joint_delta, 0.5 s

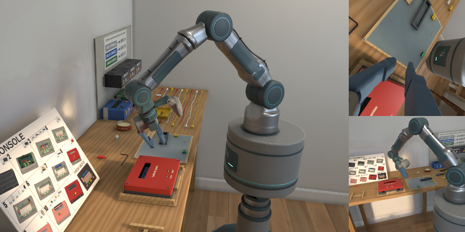R joints -16 40 93 -8 75 -71, 504 99 87, -41 -26 -88, -91 3 41, 27. Torso joints 130. Base. Camera 745 1328 660, -22 -91 -35, -98 22 4

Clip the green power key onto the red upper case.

R521519491538568675500 B500500500
